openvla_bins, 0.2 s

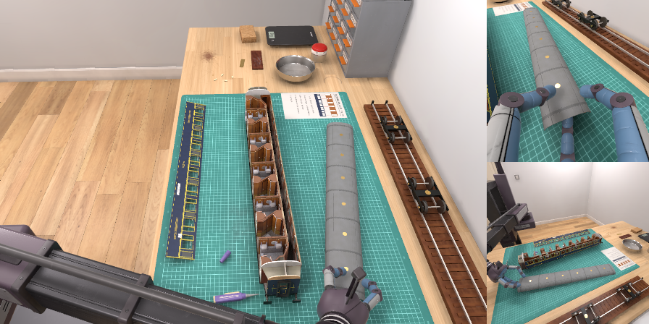R 222 253 743, 42 -17 89, 62 77 -14, 43, tips 0 -28 147, 24 14 146, -29 16 148. Camera 1521, 0 -69 -72

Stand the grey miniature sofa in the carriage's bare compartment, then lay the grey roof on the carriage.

128 128 128 128 128 128 73 128 128 128 128 128 128 131 127 127
